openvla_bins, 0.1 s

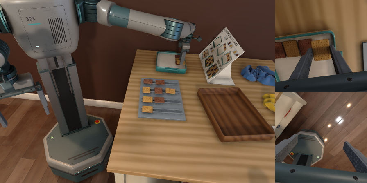R -406 92 665, -3 77 64, -88 28 -38, 128. L 328 -229 1360, -2 71 71, -12 70 -70, 47. Base. Camera 774, 3 -77 -64

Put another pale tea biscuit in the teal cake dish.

128 128 128 128 128 128 255 128 131 131 128 128 128 88 128 128 128
